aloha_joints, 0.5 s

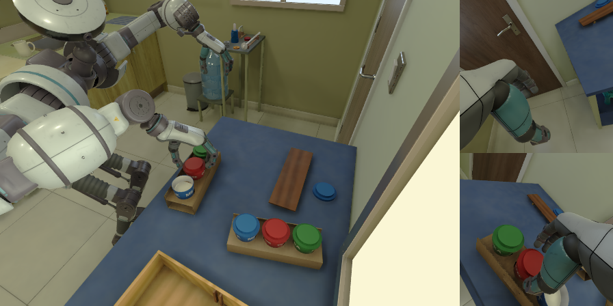R joints -3 97 50 138 73 -67 52, 581 -315 102, 1 1 -100, 99 11 1, 70, tips 21 12 153, 30 103 154, 5 102 155. L joints 147 69 -92 132 77 -77 57, 619 225 166, 0 1 -100, -99 16 0, 80, tips 21 -7 153, 30 -108 155, 6 -108 154. Torso joints 283. Camera 725 -859 631, -4 74 -67, 100 3 -3
[2.574, 1.196, -1.603, 2.311, 1.345, -1.349, 0.999, 0.67, 0.021, -0.007, 0.153, 0.030, -0.108, 0.155, 0.006, -0.108, 0.154, -0.056, 1.700, 0.869, 2.401, 1.272, -1.172, 0.914, 0.59, 0.021, 0.012, 0.153, 0.030, 0.103, 0.154, 0.005, 0.102, 0.155, 0.283]

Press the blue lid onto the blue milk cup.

[2.573, 1.195, -1.604, 2.310, 1.345, -1.349, 0.998, 0.68, 0.021, -0.007, 0.153, 0.030, -0.108, 0.155, 0.006, -0.108, 0.154, -0.037, 1.761, 0.883, 2.310, 1.360, -1.136, 0.829, 0.58, 0.021, 0.013, 0.153, 0.030, 0.104, 0.154, 0.005, 0.102, 0.155, 0.283]
